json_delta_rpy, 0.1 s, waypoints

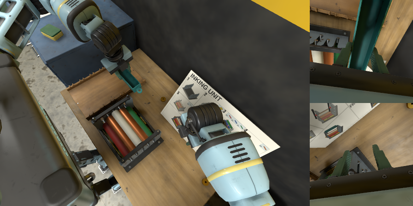R 442 -207 181, 1 0 -100, -38 -92 0, 50. L 413 171 217, 15 0 -99, 99 1 15, 42. Base. Camera 241 -218 744, 31 32 -89, 77 -64 4

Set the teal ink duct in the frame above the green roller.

{"right": {"position": {"x": -0.5, "y": 0.1, "z": -0.3}, "rotation": {"roll": -0.1, "pitch": -0.1, "yaw": 0.3}}, "left": {"position": {"x": 3.8, "y": -52.2, "z": -7.7}, "rotation": {"roll": 0.0, "pitch": 5.4, "yaw": -0.5}, "grip": 0.29}, "base": {"forward": 0.1, "left": -0.1, "turn_left": 0.0}}
